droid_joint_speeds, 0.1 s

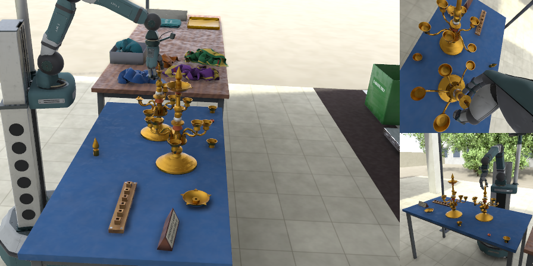R joints 13 15 100 65 115, 542 -88 313, 38 47 -80, -49 -63 -60, 41, tips 15 19 124, 21 75 126, 4 75 125. Torso joints 582. Base. Camera 260 -2044 931, 22 88 -42, 97 -22 4

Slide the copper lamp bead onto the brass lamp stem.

[0.00, -0.06, -0.09, 0.15, 0.00, 0.57, 0.000, 0.000, 0.000, 0.000, 0.000, 0.000, 0.000, 0.000, 0.000, 0.002, 0.000, 0.000, 0.00]
